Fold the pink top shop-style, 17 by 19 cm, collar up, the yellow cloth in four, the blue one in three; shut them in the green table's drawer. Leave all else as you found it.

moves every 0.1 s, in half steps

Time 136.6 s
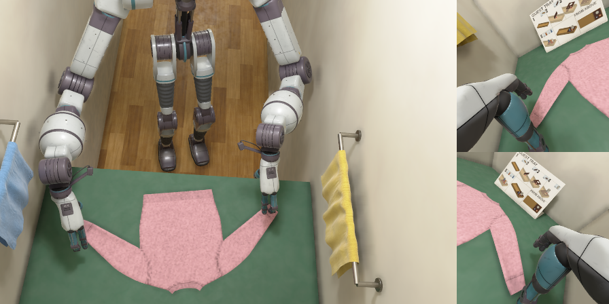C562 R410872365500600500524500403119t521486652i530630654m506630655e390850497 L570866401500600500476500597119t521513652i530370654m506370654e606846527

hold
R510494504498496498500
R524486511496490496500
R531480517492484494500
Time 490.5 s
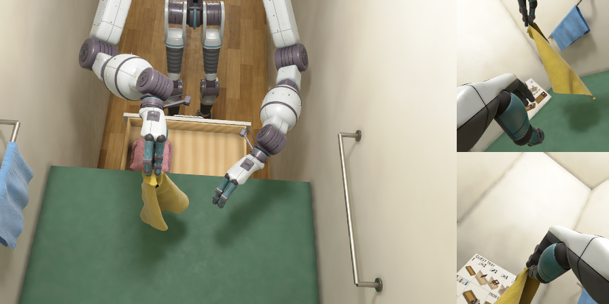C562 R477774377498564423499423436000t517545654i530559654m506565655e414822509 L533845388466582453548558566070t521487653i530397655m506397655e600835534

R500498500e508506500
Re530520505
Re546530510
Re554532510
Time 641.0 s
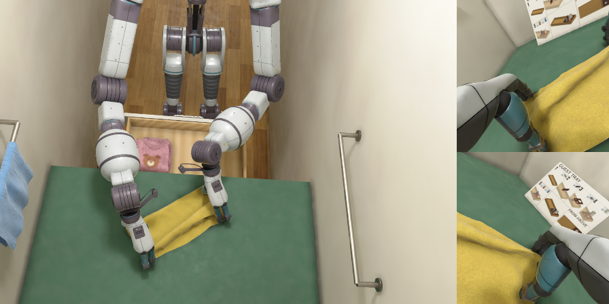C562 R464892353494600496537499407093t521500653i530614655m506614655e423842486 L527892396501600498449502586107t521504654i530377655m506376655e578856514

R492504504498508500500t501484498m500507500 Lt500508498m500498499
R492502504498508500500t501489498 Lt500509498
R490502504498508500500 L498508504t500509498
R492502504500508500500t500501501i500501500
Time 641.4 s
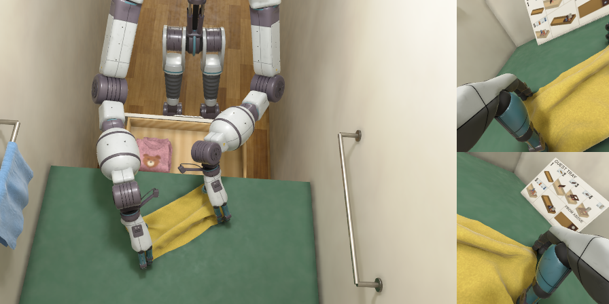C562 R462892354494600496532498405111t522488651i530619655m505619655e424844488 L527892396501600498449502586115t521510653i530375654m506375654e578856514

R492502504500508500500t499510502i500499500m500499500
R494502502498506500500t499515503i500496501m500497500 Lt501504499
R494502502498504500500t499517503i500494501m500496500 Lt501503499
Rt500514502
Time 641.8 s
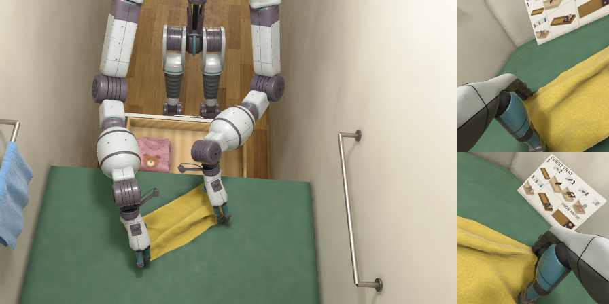C562 R461892354494600496528498404099t521497654i530615656m506617655e423844489 L527892396501600498449502586116t521512652i530375654m506375654e578856514

R498506500500502500500t500509501i500498500 Lt501501499
Rt500505500i500501499 Lt501501500
R500506498498500500500t500502500 Lt501500500
hold
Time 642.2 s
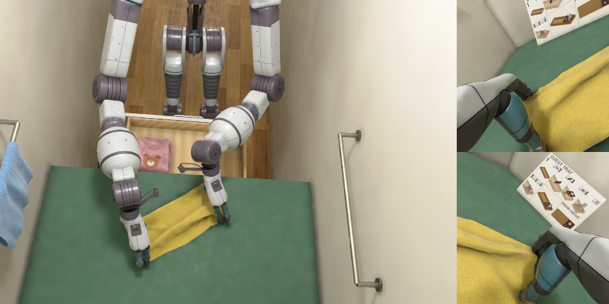C562 R460892355494600497527499404094t521500654i530614655m506616655e424844489 L527892396501600498449502586117t521512652i530375654m506375654e578856514

Rt501501500i500501500 Lt501499500
R500504498t501503500 Lt501498501
R500496498t501512501i500494501m500497500
R500488500t501522501i500488501m500493500 Lt501497501
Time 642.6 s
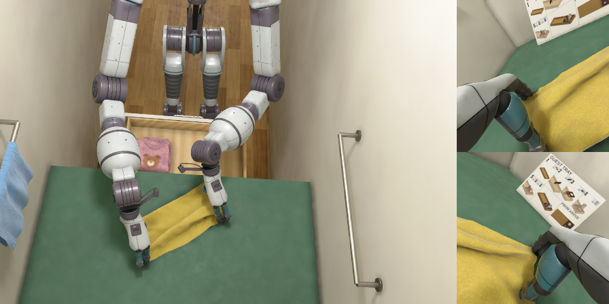C562 R461892354494600497527498404091t521503654i530614655m506615655e424844489 L527892396501600498449502586116t521511653i530375654m506375654e578856514

R500482500498498500500t501525499i500484500m500491499
R500480500498496498500t501520498i500486499m500491499 Lt502497501
R504476498496492496500t499489499i500508499m500499500
R508476496496488494500t499486500i500509499m500499501 Lt502496501
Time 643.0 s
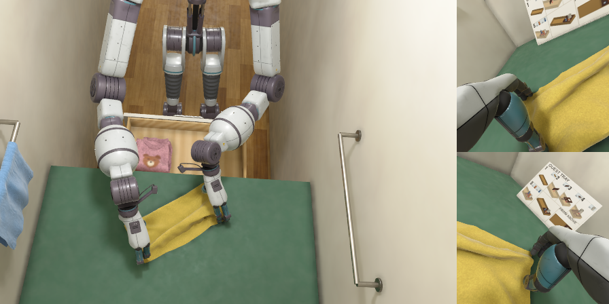C562 R461886354496600494531495405065t522519654i530604655m506606654e422844490 L527892396501600498449502586116t521511653i530375654m506375654e578856514

R514480497496486492500t499490500i500505500m500496501
R520482495494486492500t500503499i500494499m500492500 Lt502496501
R524486495494486494500i500491500m500490500 Lt502495501
R524488493496488494500t500505500i500490500m500495500
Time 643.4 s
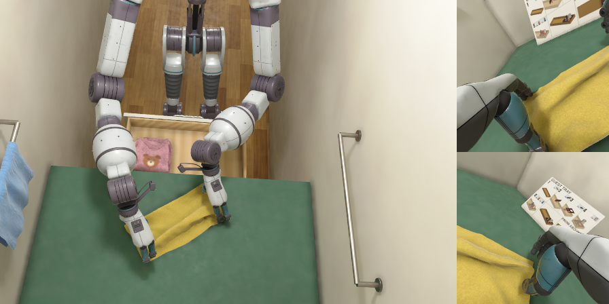C562 R466882353502599490541490409061t522517653i530600655m506597655e421843489 L527892396501600498449502586115t521511652i530375654m506375654e578856514

R524492493498490494500t500504500i500495500m500495500
R522494493498492494500i500495500m500497500 Lt502495501
R512498496t500503500
R504500498t500505499i500495499m500498499
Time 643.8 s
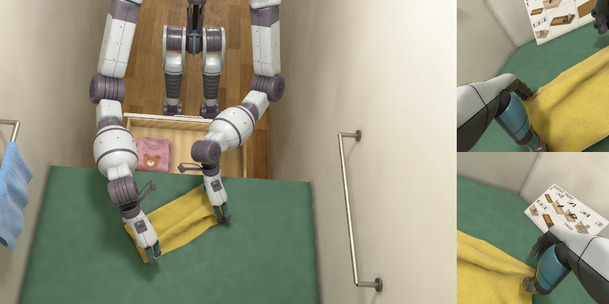C562 R470881352505599489545488411053t522521653i530594655m506594655e422842488 L527892396501600498449502586115t522510652i530375654m506375654e578856514

Rt500499500i500499500m500499500 Lt502494501
Rt500499500 L500500500500500500500
Rt500507500i500495500m500497500
Rt501516498i500489498m500495499 L500502498
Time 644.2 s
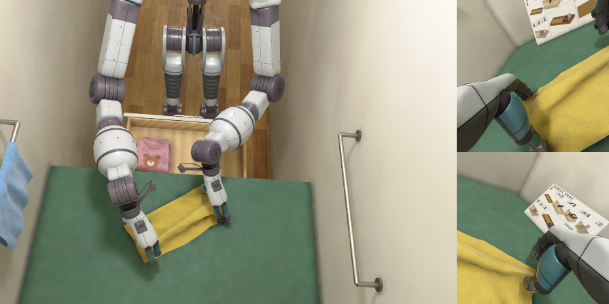C562 R470881352505599489544488411049t522523653i530592655m506593654e422842488 L527892397500600499449501586111t523506653i530375654m506375654e578856514

Rt501521496i500487497m500493498 Lt500498501
Rt501516496i500492498
Rt499490502i500507502m500502501
Rt499482504i500513503m500507502 Lt499498500
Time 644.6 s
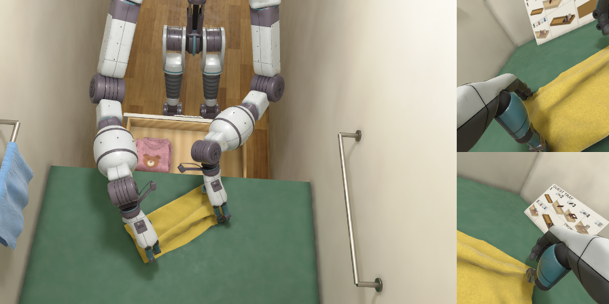C562 R470881352505599489544488411031t522535651i530585654m506588654e422842488 L527892396501600498449502586110t523505654i530375654m506375654e578856514

Ri500511502
hold
Rm500501500
hold
R504498502500498500500
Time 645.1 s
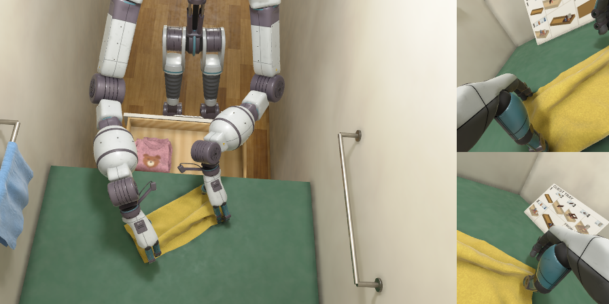C562 R470881352505599489544488411049t521523654i530593655m506593655e422842488 L527892396500600498449502586110t522506653i530375654m506375654e578856514

R514496509498494498500
R521500517498492494500
R525506523498490492500
R529508525498488492500
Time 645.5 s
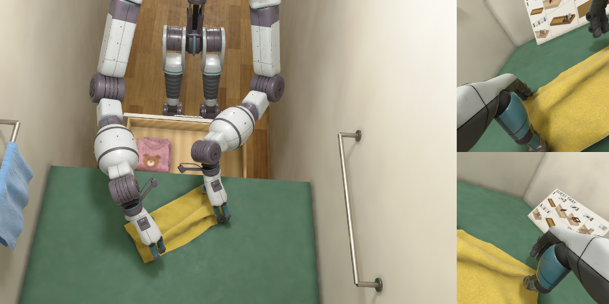C562 R474880355510599488549485414050t522523654i530593655m506593655e421844490 L527892396500600498449502586110t522505653i530375654m506375654e578856514

R533510527498486492500
R537510530498484490500 Lt499498500
R537508530498484490500
R535508529500486492500
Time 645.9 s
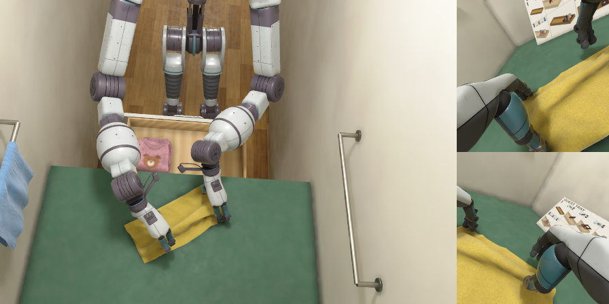C562 R482882361517598488557480420050t522523654i530593655m506593655e421847493 L527892396500600498449502586110t522505653i530375654m506375654e578856514

R531508525500488492500
R529508523498488492500 Lt498498501
R525508521498490492500
R517508515500492494500
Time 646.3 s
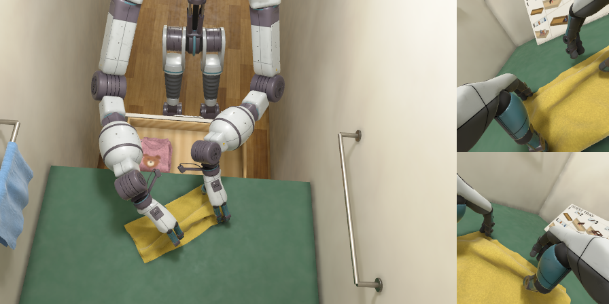C562 R489884367523597489563476426050t522523654i530593655m506593655e421849496 L527892396500600498449502586110t522505654i530375654m506375654e578856514

R508510506 Lt499499500
R502512502
R500514502
R500514500
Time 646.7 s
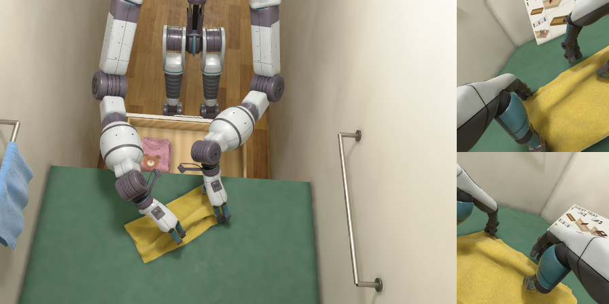C562 R490886368525596490564476427050t522523654i530593655m506593655e422849497 L527892396500600498449502586110t522505653i530375654m506375654e578856514

R500514500
R500514500
R500514500
R498512504
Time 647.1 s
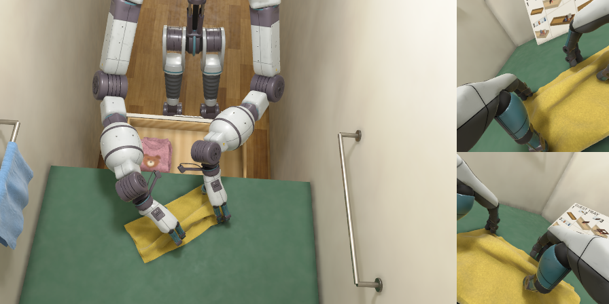C562 R490889368525596490564476427050t522523654i530593655m506593655e422850497 L527892396500600498449502586110t522505653i530375654m506375654e578856514

R496506508
R494500510
R496502512t500499500
R496502512
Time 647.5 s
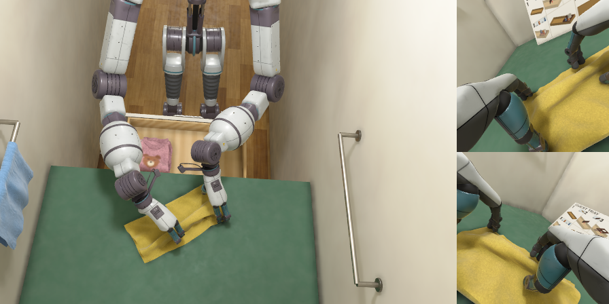C562 R489890370525596489564476427049t522524654i530593655m506593655e421851499 L527892396500600498449502586110t522505653i530375654m506375654e578856514

R494502512
R494500512
R494500512t500498500
R494502510
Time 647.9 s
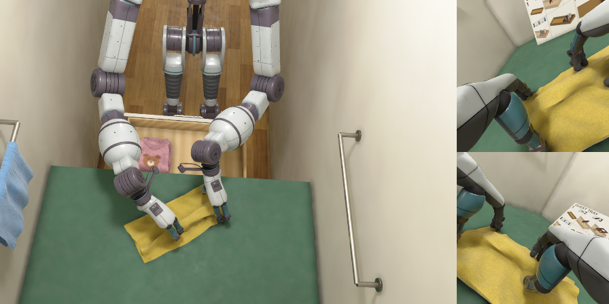C562 R487890373525596489564476427049t521524653i530593655m506593655e419851502 L527892396500600498449502586110t522505653i530375654m506375654e578856514

R494502510
R496500510
hold
hold
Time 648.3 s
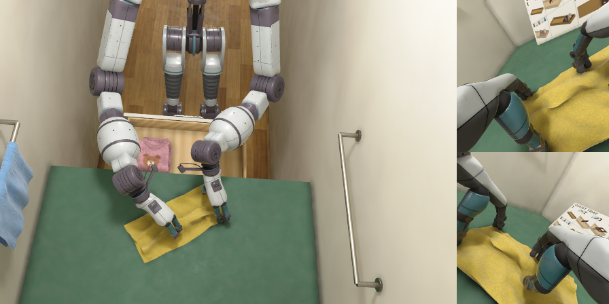C562 R486890374525596489564476427049t521523653i530593655m506593655e418852503 L527892396500600498449502586110t522505653i530375654m506375654e578856514

Rt500498500
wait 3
R500500502
hold
R500500500
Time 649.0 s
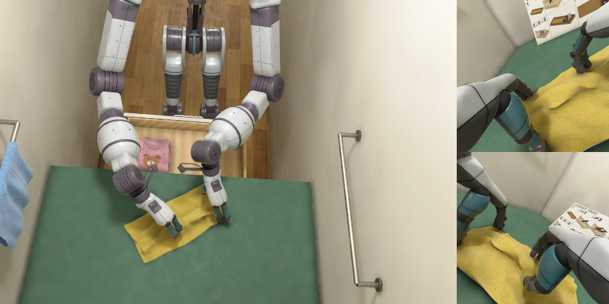C562 R486890375525596490564476427050t521522653i530593655m506593655e418852503 L527892396500600498449502586110t522505653i530375654m506375654e578856514

hold
hold
R500484500t500501500
R500470500
R502470498504500502500 Lt500499500
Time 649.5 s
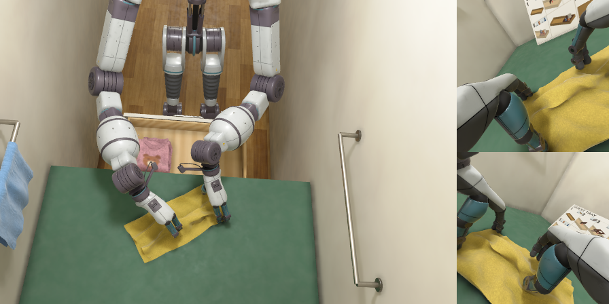C562 R486885375525596490564476427050t521523653i530593655m506593655e417852503 L527892396500600498449502586110t522505653i530375654m506375654e578856514

R504480496508500506500
R507482486512500510500
R509484476516500513500
R515484465517500515500
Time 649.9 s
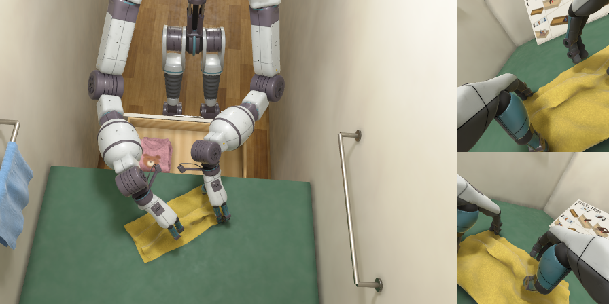C562 R488882371517599499565488425050t521523653i530593655m506593655e419847495 L527892396501600498449502586110t522505653i530375654m506375654e578856514

R522488457517500515500
R524490447515500515500
R526492443515500515500
R526492439513500515500
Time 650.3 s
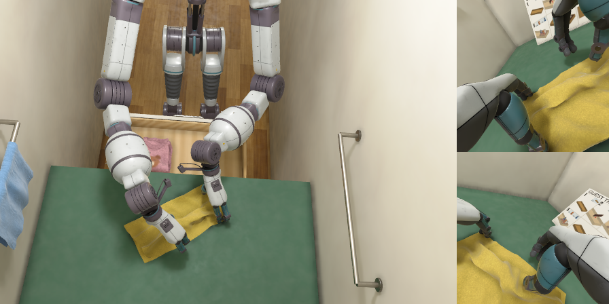C562 R492880362508599510565503424050t521523653i530593655m506593655e429836479 L527892396501600498449502586110t522505653i530375654m506375654e578856514

R526494441512500512500
R524498443510500510500
R522500449510500508500
R513498469
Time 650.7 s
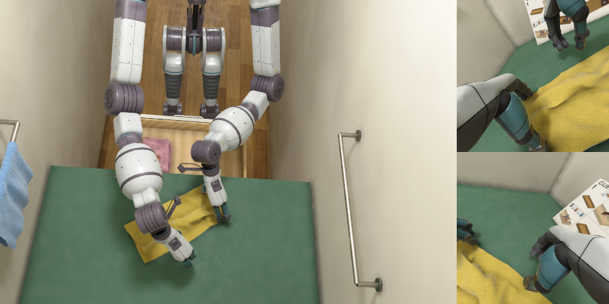C562 R497879350500598520565515425050t521523653i530593655m506593655e442821464 L527892396501600498449502586110t522505653i530375654m506375654e578856514

R504498490500500504500
R498502502498500502500
hold
Lt499499500
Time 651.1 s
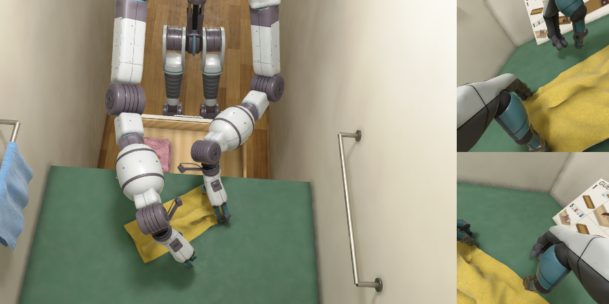C562 R497879349499598519565516425050t521523653i530593655m506593655e443819462 L526892397501600498449502586109t522505653i530375654m506375654e578856514

hold
R502502500
R502502500
hold
hold
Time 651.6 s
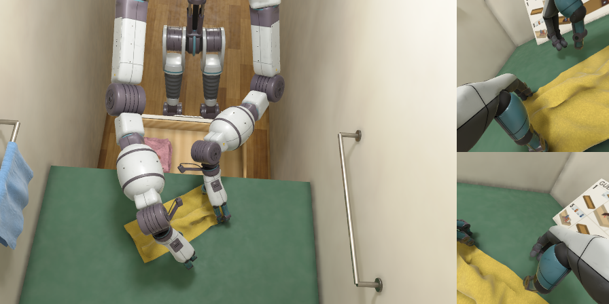C562 R497879349499598519565516425050t521523653i530593655m506593655e444820462 L527892396500600498449502586110t522505653i530375654m506375654e578856514

R504504506498498496500
R505506514494498490500
R505510520493496486500
R507506520493496486500
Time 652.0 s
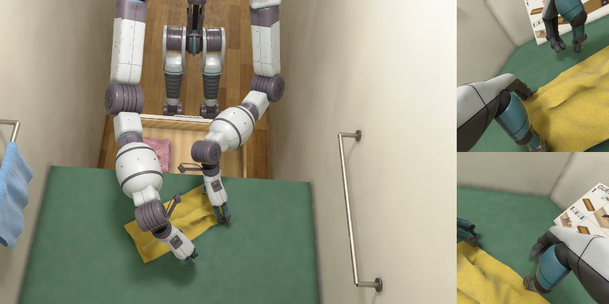C562 R499880351503599517566510426050t521523653i530593655m506593655e441825466 L527892396500600499449501586110t522505653i530375654m506375654e578856514

R509506522493496484500
R511510526491494482500
R511512528491494480500
R511512526491494480500
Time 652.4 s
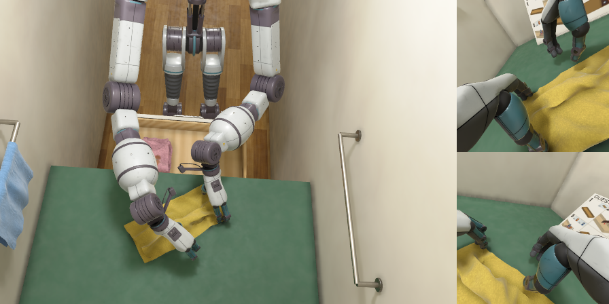C562 R502882357517598510570495429050t521523653i530593655m506593655e437834474 L527892396500600499449501586110t522505653i530375654m506375654e578856514

R509512524491494482500
R509510522493494484500
R507508520495496486500
R507508516494498490500
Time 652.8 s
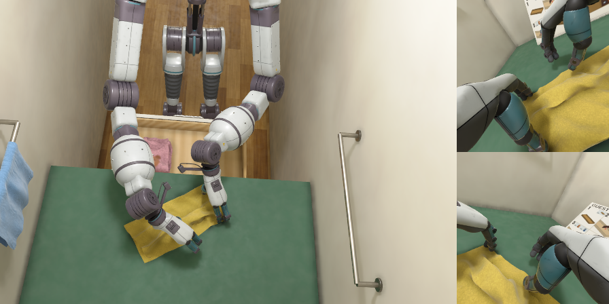C562 R504884362528596505571482432050t521523653i530593655m506593655e435840481 L527892396500600498449502586110t522505653i530375654m506375654e578856514

R504514510496498494500
R502514502
R500516500
R500516500
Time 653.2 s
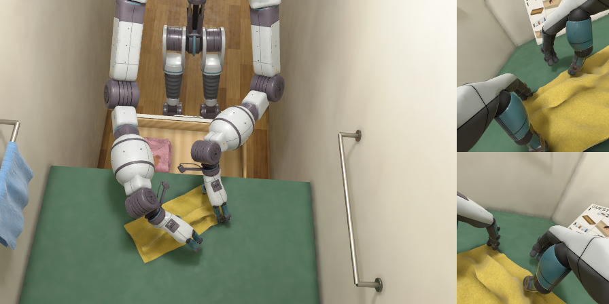C562 R505886363531595503572479433050t521523653i530593655m506593655e435842483 L527892396500600498449502586110t522505653i530375654m506375654e578856514

R500516500
R500514500
R500514500
R500514500
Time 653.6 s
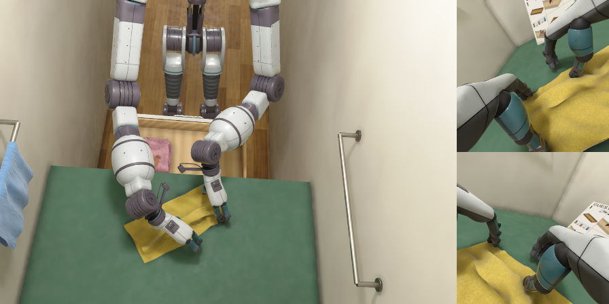C562 R505889363531595503572479433050t521523653i530593655m506593655e436842484 L527892396500600498449502586110t522505653i530375654m506375654e578856514

R500510494
R500506488
R501506486
R501506486
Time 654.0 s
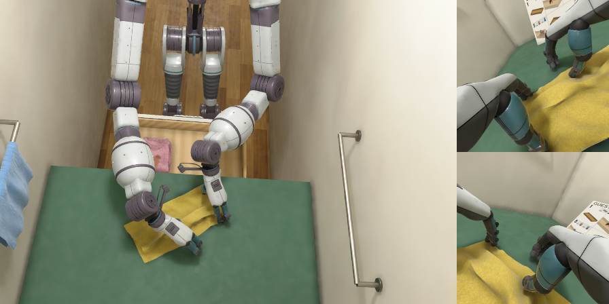C562 R505890361531595504571479433050t523522653i530593655m506593655e437841482 L527892397500600498449502586109t522504653i530375654m506375654e578856514

R501506486500500500500t497501500
R501506484
R503506484t495501500
R503506484
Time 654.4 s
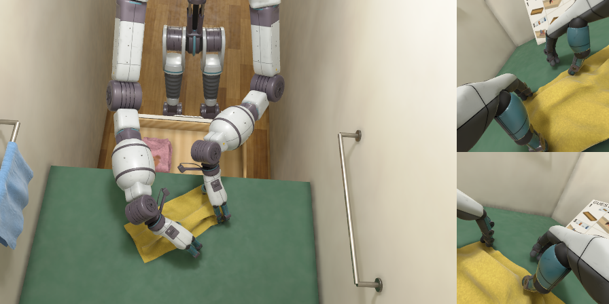C562 R505890359531595504571480433050t524522653i530593655m506593655e439838479 L527892397500600498449502586109t522504653i530375654m506375654e578856514

R501506484t495501500
R499506484t494501500
R501506484t494501499
R501506486
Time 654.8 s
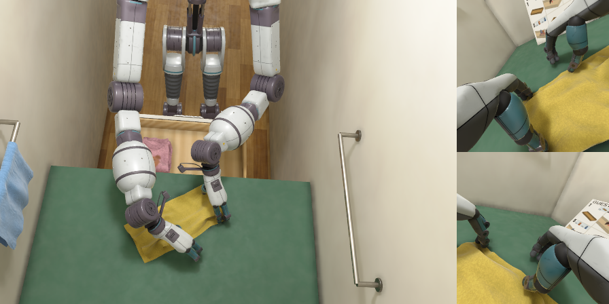C562 R505890355531595504571480433050t523522654i530593655m506593655e440836476 L527892397500600498449502586109t522504653i530375654m506375654e578856514

R500506490t494501499
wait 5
Rt497500500
hold
hold
hold
hold
Rt498499501
hold
hold
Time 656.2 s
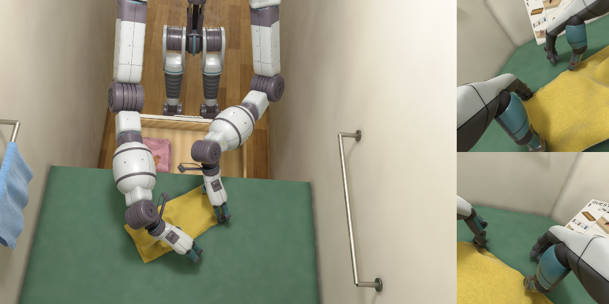C562 R505890354531595504571480433049t521523653i530593655m506593655e441835475 L527892397500600498449502586109t522504653i530375654m506375654e578856514

hold
hold
hold
hold
Rt498498499
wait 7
R500488500
R498472500
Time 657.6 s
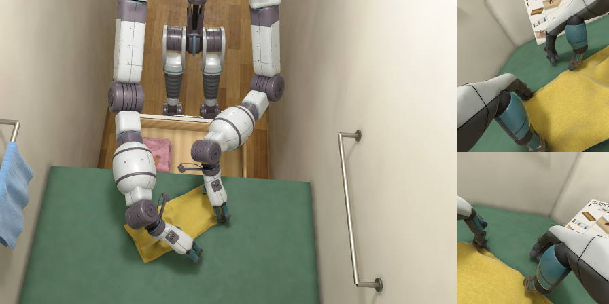C562 R505889354531595504571480433050t520522653i530593655m506593655e441835475 L527892397500600498449502586109t522505653i530375654m506375654e578856514

R498474498498504502500t500500501
R498486500498510504500t502501501
R494494500496514506500t502501500
R484494493496516508500
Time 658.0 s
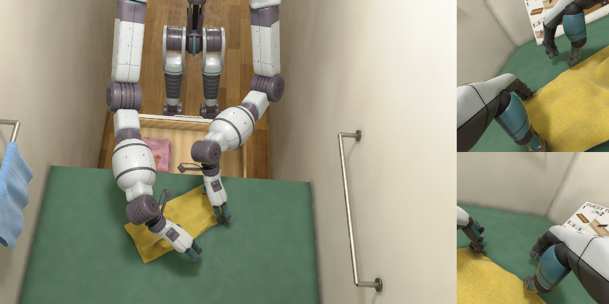C562 R504885354528596500568480429050t521522654i530593655m506593655e438837478 L527892396500600498449502586110t522505653i530375654m506375654e578856514

R477496487496518510500
R469496481494520510500
R457498476494520510500
R449500472496520510500
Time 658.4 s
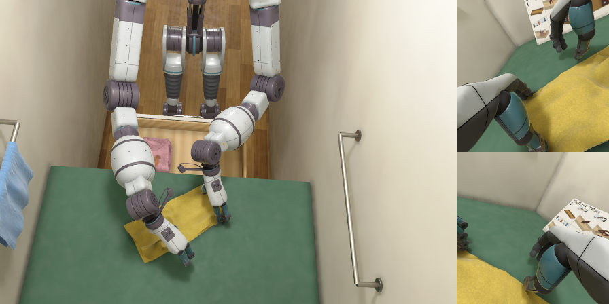C562 R497884349521598493558482421050t521523653i530593655m506593655e435839480 L527892396500600498449502586110t522505653i530375654m506375654e578856514

R443498468496520510500
R441500468496518510500
R441500468496516510500
R443500468496514508500
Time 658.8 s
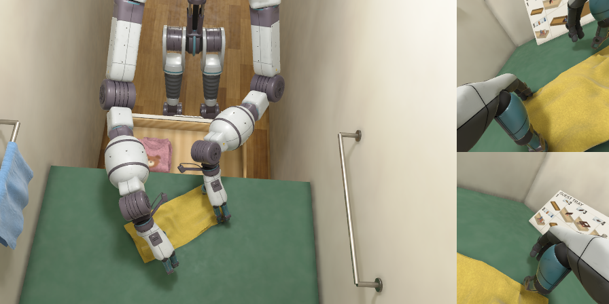C562 R484884342513598488548483414050t521523653i530593655m506593655e432837479 L527892396501600498449502586109t522505653i530375654m506375654e578856514

R445500468496514508500
R451502470496512508500
R473500483
R492502496
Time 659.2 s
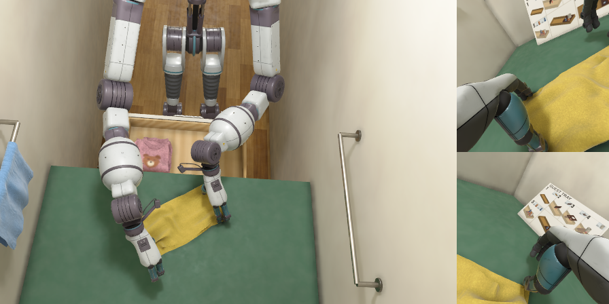C562 R474883336507599484542483411050t521523653i530593655m506593655e431835477 L527892396501600498449502586110t522505653i530375654m506375654e578856514

Lt500499500
hold
R500500500
R500500500500502500500
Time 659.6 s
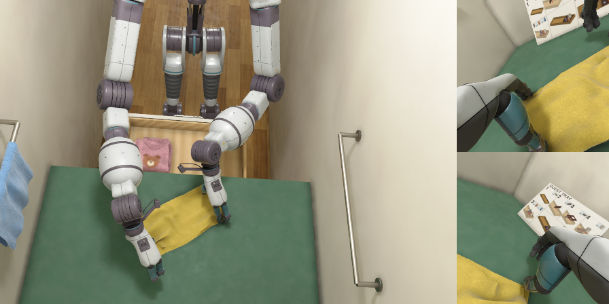C562 R474883336507598484542483411050t521523653i530593655m506593655e431835477 L527892396500600498449502586109t522505653i530375654m506375654e578856514

hold
R500502500500500500500
hold
hold
hold
hold
hold
hold
Lt500499500
hold
hold
Lt501499500
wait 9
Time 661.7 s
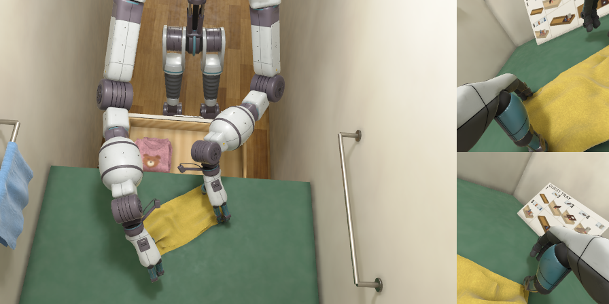C562 R474883336507598484542483411050t521523653i530593655m506593655e431835477 L527892396501600498449502586110t522505653i530375654m506375654e578856514

R500510502
R500518504
R500522506
R500520504 Lt501499500
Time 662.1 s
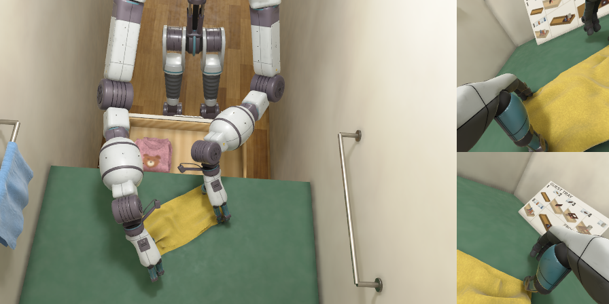C562 R474887337507598484541483411050t521523653i530593655m506593655e431836478 L527892396501600498449502586110t522505653i530375654m506375654e578856514

R500516504 L500496498502500502500
R500512502 L500492496504500502500t502499501
R500508502 L500492496506500502500t500501501
R500510502 L502494498506500504500t499504501
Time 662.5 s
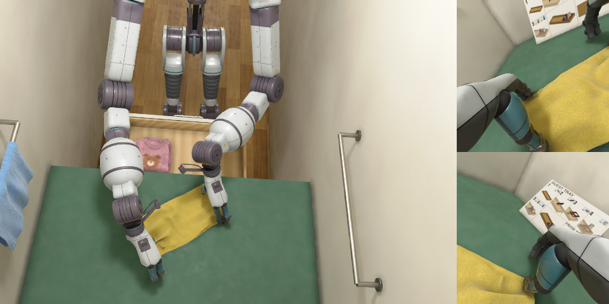C562 R474889337507598484542482411050t521523653i530593655m506593655e431837478 L527891396499600501449499586109t523505653i530375654m506375654e578856513

R500510502 L502496498506500504500t498504500
R500508502 L502496498506500504500
R498506498 L500496496504500502500
R496506492 Lt500501500
